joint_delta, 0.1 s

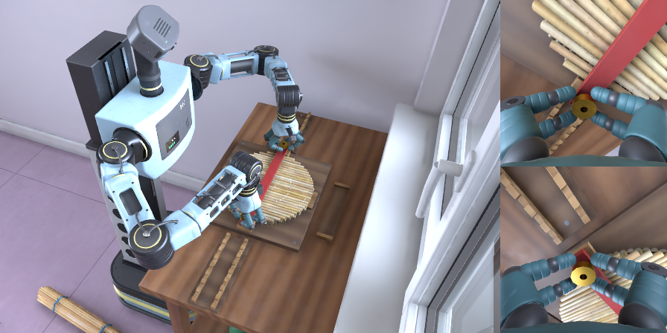R joints 80 46 -76 119 87 -99 -72, 403 -136 28, 0 0 -100, -81 58 0, 16, tips 19 -17 109, 19 16 109, -19 16 109, -19 -16 109. L joints 75 57 -70 121 87 -100 96, 404 201 29, 0 0 -100, -83 -56 0, 16, tips 19 16 109, 19 -17 109, -19 -16 109, -19 17 109. Torso joints 543. Base. Camera 711 -888 1048, -26 66 -70, 93 37 1

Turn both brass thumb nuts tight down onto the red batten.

R502500500497502500103501t500500500i500501500m500501500r500500500 L488500513502495497894498t500497500i500503500m500503500r500497500 B500500500
